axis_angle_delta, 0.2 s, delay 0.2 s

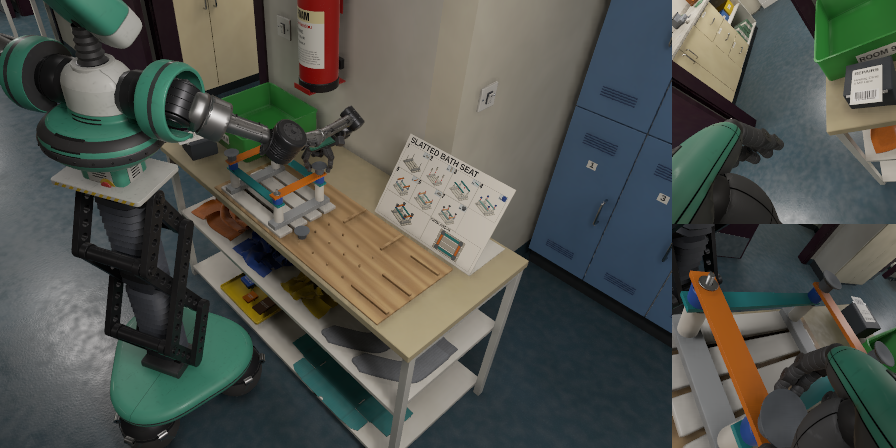R 438 -415 173, 0 1 -100, -15 99 1, 47, tips 15 16 124, 24 78 125, 6 78 125, -10 40 66, -21 39 59. L 328 378 331, 0 0 -100, -100 -1 0, 96, tips 15 12 123, 21 -106 124, 4 -106 125, -13 -107 122, -28 -104 102. Base. Camera -978 -984 1220, 72 26 -65, 35 -94 2

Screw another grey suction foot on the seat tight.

right position: 0.0 -0.1 0.0; rotation: -0.57 0.65 -0.51 0.2; gripper: 2.5; thumb: 0.0 1.2 0.0; index: 0.0 -1.2 0.0; middle: 0.0 -1.1 0.0; little: 0.0 0.0 -0.1
left position: 0.1 0.1 0.0
base: 0.0 0.0 0.0
